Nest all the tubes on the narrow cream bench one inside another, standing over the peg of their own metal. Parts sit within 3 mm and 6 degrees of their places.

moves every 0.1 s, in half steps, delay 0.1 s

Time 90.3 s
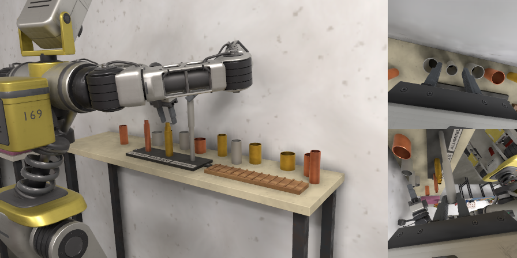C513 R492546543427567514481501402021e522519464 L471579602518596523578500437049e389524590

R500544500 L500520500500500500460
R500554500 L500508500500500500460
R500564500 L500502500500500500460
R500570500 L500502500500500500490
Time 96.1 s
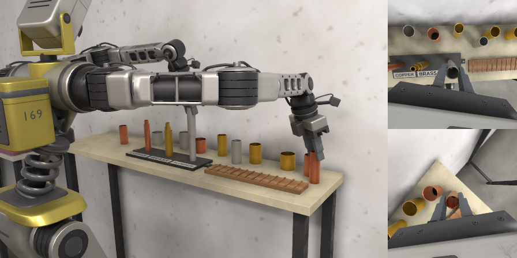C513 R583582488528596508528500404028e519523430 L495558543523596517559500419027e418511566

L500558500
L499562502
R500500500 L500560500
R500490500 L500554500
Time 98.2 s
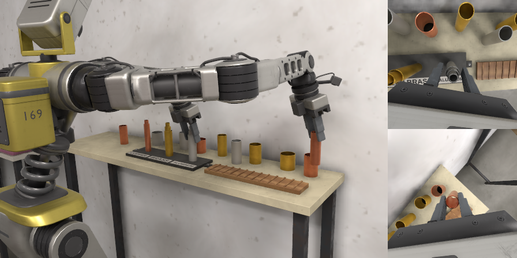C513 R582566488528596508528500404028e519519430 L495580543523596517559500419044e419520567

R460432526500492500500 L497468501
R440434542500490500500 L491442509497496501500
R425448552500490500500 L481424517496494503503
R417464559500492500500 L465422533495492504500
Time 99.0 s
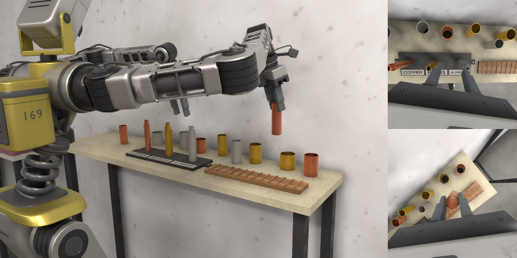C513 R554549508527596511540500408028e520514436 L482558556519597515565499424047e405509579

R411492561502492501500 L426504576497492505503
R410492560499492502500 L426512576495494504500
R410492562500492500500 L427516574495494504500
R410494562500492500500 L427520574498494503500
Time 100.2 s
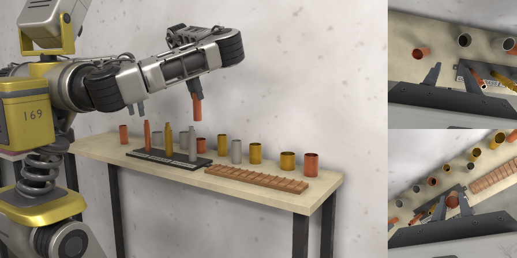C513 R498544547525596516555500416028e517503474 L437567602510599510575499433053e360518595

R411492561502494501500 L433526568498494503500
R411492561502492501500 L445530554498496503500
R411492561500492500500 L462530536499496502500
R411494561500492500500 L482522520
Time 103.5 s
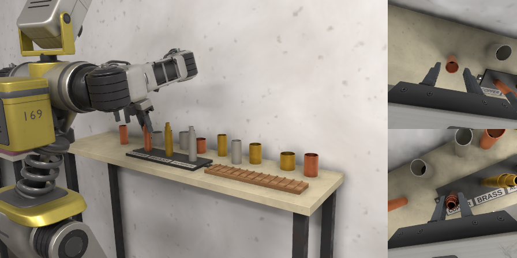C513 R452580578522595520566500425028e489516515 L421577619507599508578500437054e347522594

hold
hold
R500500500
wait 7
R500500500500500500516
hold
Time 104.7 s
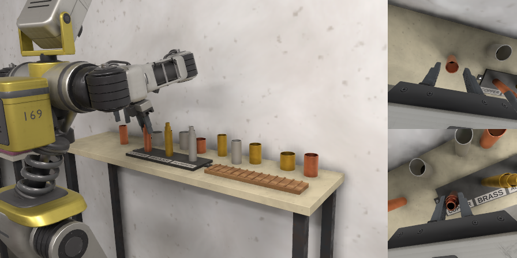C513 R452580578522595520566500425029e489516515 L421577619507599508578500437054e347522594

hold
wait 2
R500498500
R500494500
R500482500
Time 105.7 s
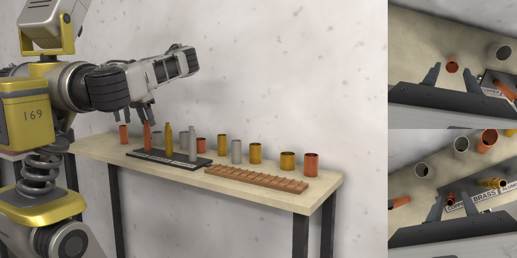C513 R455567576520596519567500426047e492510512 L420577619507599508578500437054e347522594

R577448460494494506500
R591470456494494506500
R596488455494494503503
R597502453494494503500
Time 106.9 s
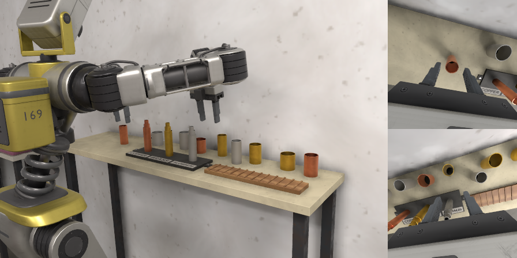C513 R516566547509599511575501434053e521515469 L420577619507599508578500437054e347522594

R588530457495494502500e509510459
R571538466496494503500
R550542475496496503503
R526534487
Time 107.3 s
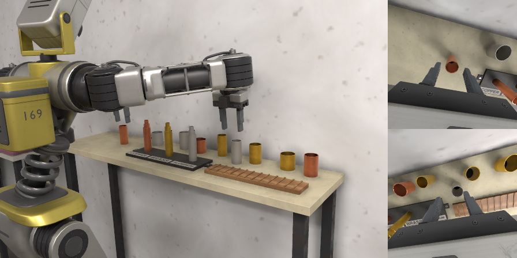C513 R531574539506599508578500437056e522519462 L421577619507599508578500437054e347522594

R506518497
hold
R499502502
hold
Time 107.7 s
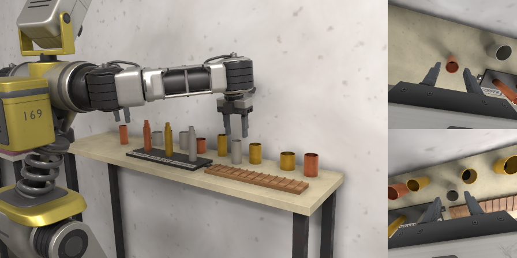C513 R532577539507599508578500437056e522519462 L420577619507599508578500437054e347522594

hold
R500510500 L501510498
R500522500 L501522498
R500534500 L500536500
R500540500 L500542500
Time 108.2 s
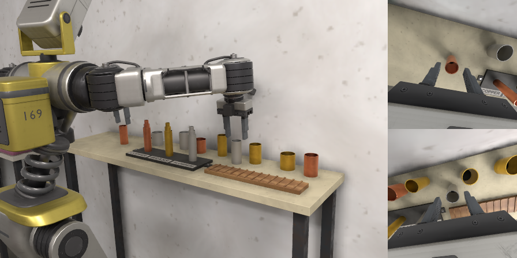C513 R532579539507599508578500437056e522520462 L421579618507599508578500437054e347523594

R499534502 L500534500
R500520500 L498520499
R500508500 L500508500
hold
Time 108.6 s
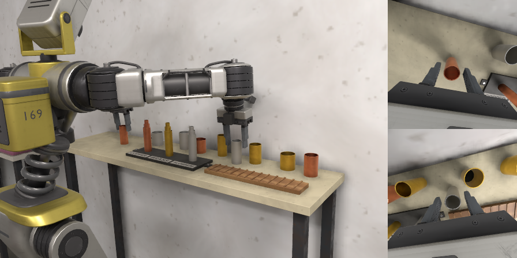C513 R532586539507599508578500437056e522523463 L421586618507599508578500437054e347526594

L500500500
R500500500500500500460 L498500499499500502460
R500500500500500500460 L500500500499500502460
R500500500500500500460 L500500500500500500460
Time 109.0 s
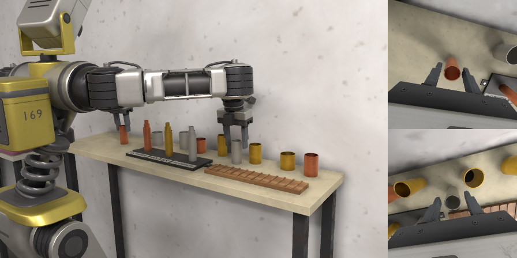C513 R532586539507599508578500437034e522523463 L421586618506599508578500437034e348526594

R500500500500500500490 L500500500501500498490
R500500500500500500490 L500500500500500500490
R500500500500500500490 L500500500500500500490
hold
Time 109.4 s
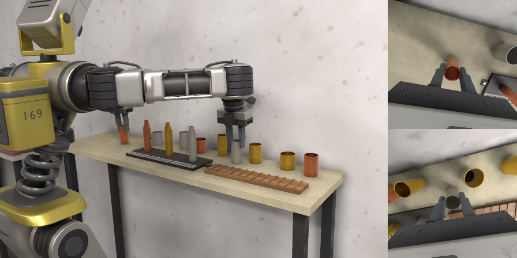C513 R532586539507599508578500437034e522523463 L421586618507599508578500437034e348526594

hold
R500498500 L500498500
R500488500 L500488500
R500474500 L500474500
R500454500 L500452500
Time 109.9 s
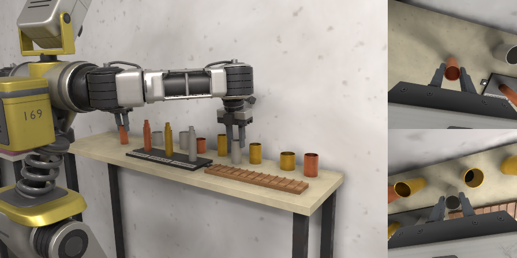C513 R532585539507599508578500437034e522523463 L421585618507599508578500437034e347526594

R500440500 L500438500
R498446499 L500446500
R498464499 L500464500
R500484500 L500482500
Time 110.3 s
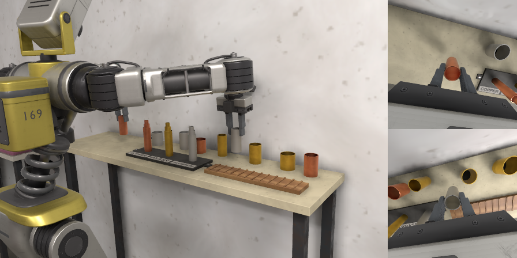C513 R532573539507599508578500437034e522519462 L420574618507599508578500437034e347521594

hold
R500500500
R500500500
R500498500 L501498498
R498490499 L506490494
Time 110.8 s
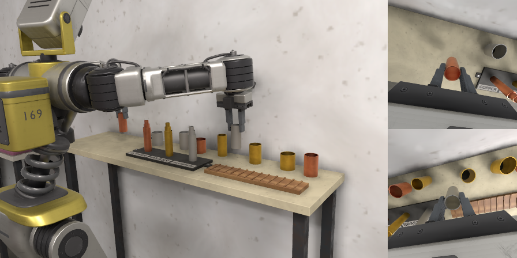C513 R532572539507599508578500437034e522518462 L420572618507599508578500437034e347521594

R493480501 L512478486
R477466503 L526466466
R460454505 L542460445
R442452506e495472509 L552458431
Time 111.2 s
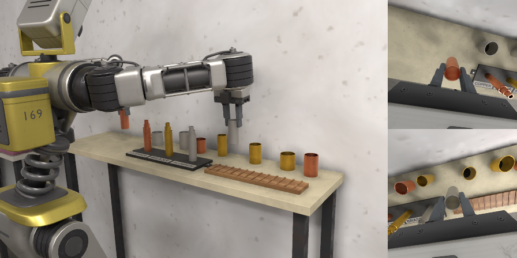C513 R527565539507599508578500437034e522516463 L426566611507599508578500437034e351519595

R429454509 L557458426e554474502
R422458509 L558458425e557470500
R420460508 L557460426499500502500
R420464508 L558462425
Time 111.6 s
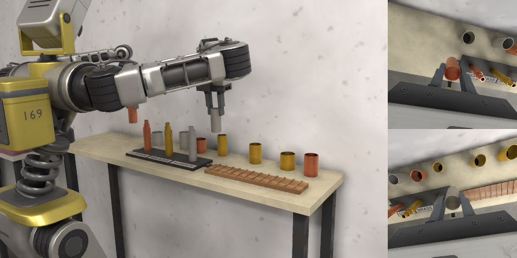C513 R513557541507599508578500437034e521511465 L437558597506599508578500437034e360514595

R422466509 L558464425
R434478507 L552470431
R449488506 L544480442
R469506503 L530500462498500499500
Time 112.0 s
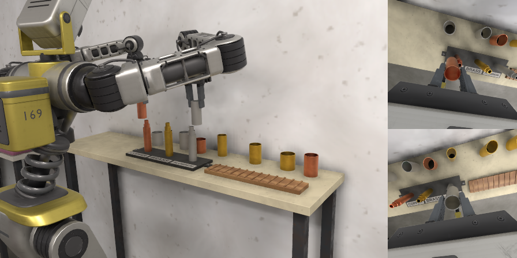C513 R497551543507599508578500437034e519507472 L449551580506600508578501437034e377509592

R487518502 L515514481
R496520503 L506518494
R499512502 L501514498
R500506500 L500508500
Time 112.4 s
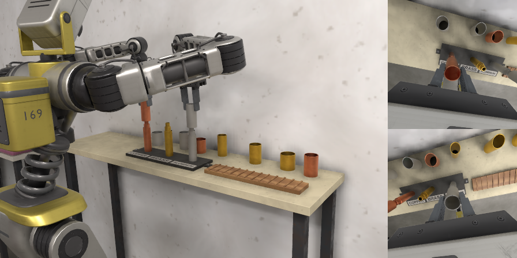C513 R495554543506599508578500437034e519508473 L451554578506600507578500437034e379510592

hold
hold
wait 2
R498510499 L498510499
R498522499 L498520499501500498500
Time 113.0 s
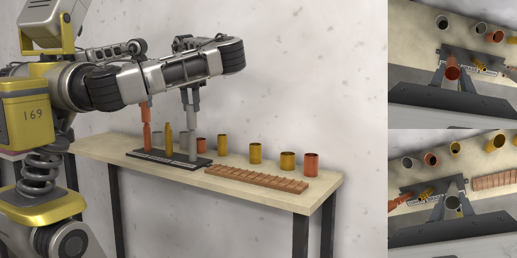C513 R495555543507599508578500437034e519508473 L451555578506600507578500437034e379511592

R498528499 L498528499
R500528500 L500528500
R500530500 L500530500
R500534500 L500532500
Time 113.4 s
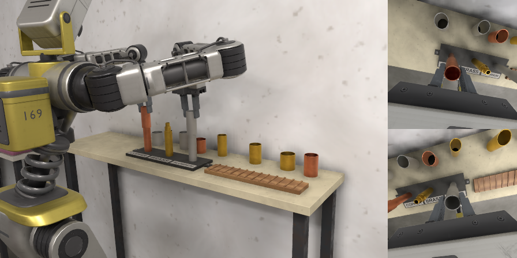C513 R495562543506599508578500437034e519511473 L451562578507599508578500437034e378514593

R500540500 L498540499
R500548500 L500546500
R500556500 L500556500
R500562500 L500562500
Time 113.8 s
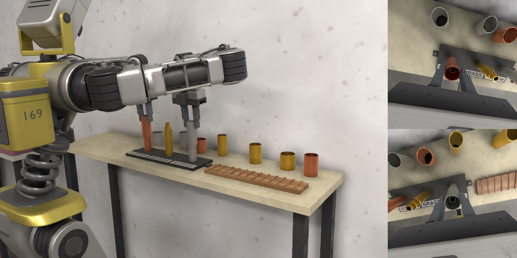C513 R495572543507599508578500437034e520516473 L451572578507599508578500437034e378519593

R500560500e502520501 L500560500e500522500
R498550499 L500550500
R498534499 L500532500
R500520500 L500518500
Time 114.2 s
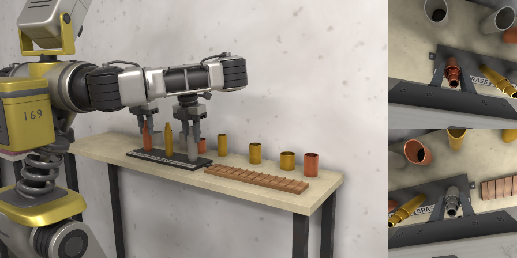C513 R494583543507599508578500437034e520520473 L451583578507599508578499437034e378524593

L499508502
R500502500
hold
hold
R500502500500500500516 L500502500500500500516
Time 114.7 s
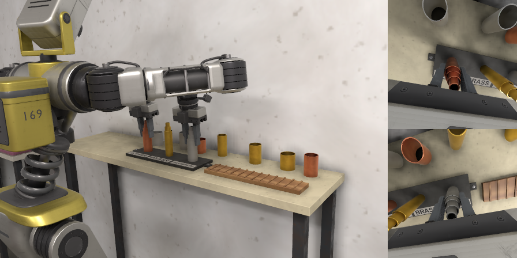C513 R495583543506599508578500437034e520520473 L451584578507599508578499437034e378524593

hold
hold
hold
R500498500 L500498500
R500494500 L500496500
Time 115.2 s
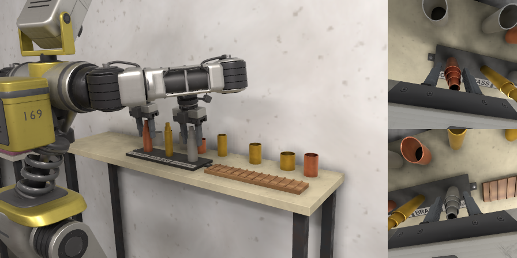C513 R494584543506599508578500437050e520521473 L451584578507599508578499437050e378524593

R500486500 L500490500
R500474500500502500500 L500482500
R505452498501506498500 L503470502504502497503
R512424495502512497500 L510454503508508493500
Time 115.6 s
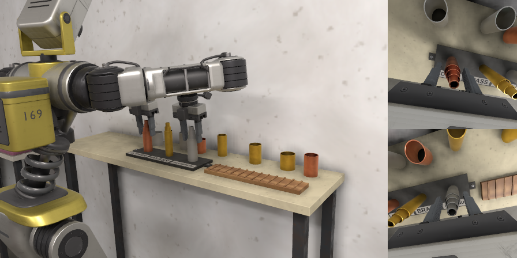C513 R495578543507599508577500436050e520518473 L451580578508599509578499437053e378522593

R527408488504516493503 L525448509510512490500
R548410479507520492500 L541454516512514486500
R571428471507522492500 L561470522515514485504
R589452463505522491500 L575488526515514485500
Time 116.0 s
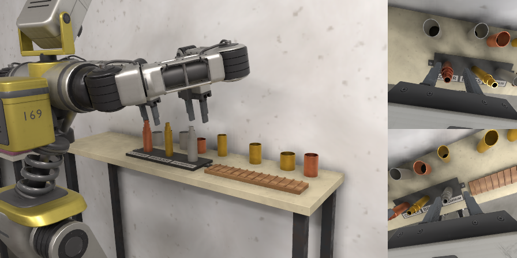C513 R502561540513599511568499427053e521512468 L458571581517597515572498431057e379519593

R599478457505520491503e505492437 L583504528514512487500
R602498456504518493500 L582516530512512486500
R602512456504516493500 L580520529512512486503
R602524456504516493500 L575524526512512486500
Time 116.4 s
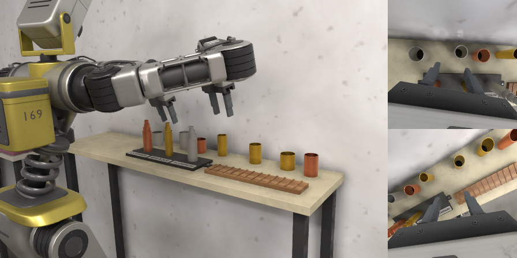C513 R524557531520597512557498418056e522511454 L475572586528593522565499424060e388519590

R602528456504516493500 L560526520510510490500
R600530455503514495500 L539528512508508493500
R598532456503514495503 L518522508506506494500
R598532456504514493500 L507516504
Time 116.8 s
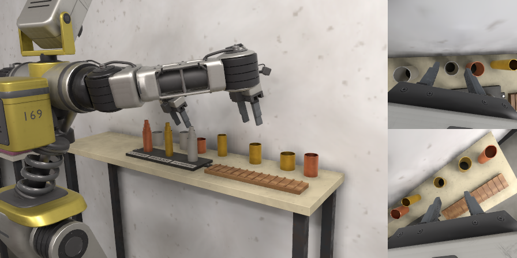C513 R548564520526596512546499411057e522517442 L487578590536589527559500419060e396524587

R598530456504514493500
R598532456504514493500 L500502500
R599532457504514493500
R598534456504514493500e499504497
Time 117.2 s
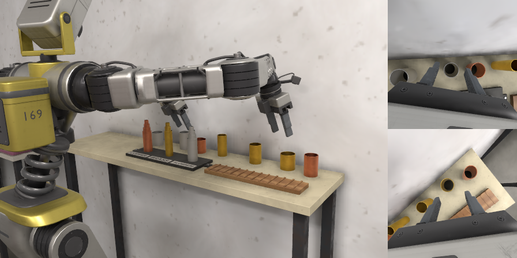C513 R569571510531594511537499407059e522520438 L487579590537589527559500419060e396525587

R586534461503514495503e502504505
R567534471503512495500 L500500500
R541532484503508495500
R519524495
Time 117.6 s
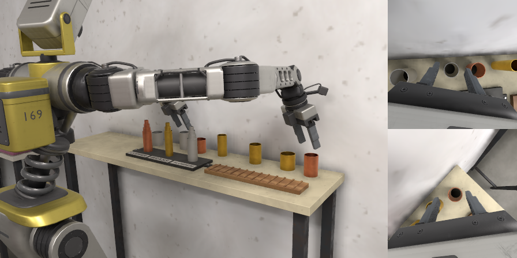C513 R584579503536593510528500404062e522522439 L487579590537589527559500419060e396525587

R504512500
R499504502
hold
hold
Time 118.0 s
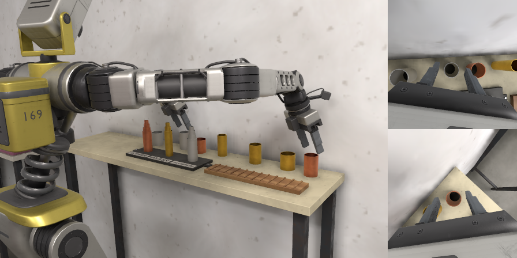C513 R585580503536593511528500404062e522522440 L487579590537589527559500419060e396525587

hold
R500510500 L500510500
R498522499 L500524500
R498534499 L500538500
R498540499 L501542498
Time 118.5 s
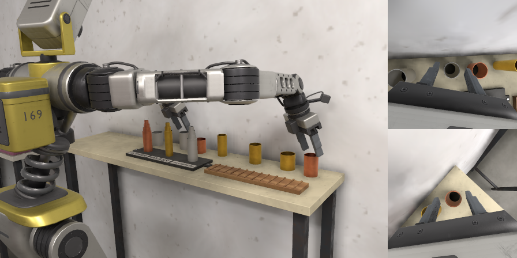C513 R585584503536593511528500404062e522523440 L487584590537589527559500419060e396527587

R500534500 L501534498
R500520500 L500522500
R500508500 L500510500
hold
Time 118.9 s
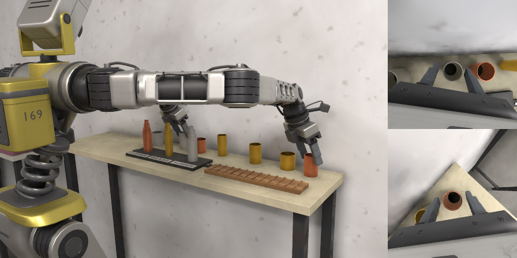C513 R585589503536593511528500404062e522525440 L487589590537589527559500419060e396530586

hold
R500500500500500500460 L500498500500500500460
R500500500500500500460 L500498500500500500460
R500500500500500500460 L500500500500500500460
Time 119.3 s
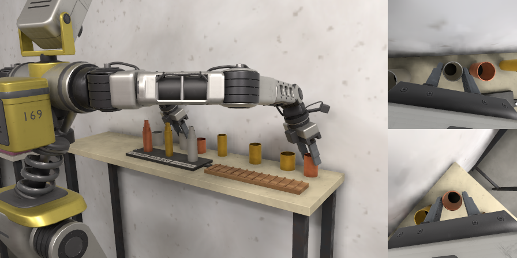C513 R585590503536593511528500404041e522525440 L487589590537589527559500419040e396529586

R500500500500500500490 L500500500500500500490
R500500500500500500490 L500500500500500500490
R500500500500500500490 L500500500500500500490
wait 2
R500498500 L500498500
R500488500 L500488500
R500472500 L500474500
R500450500 L500452500
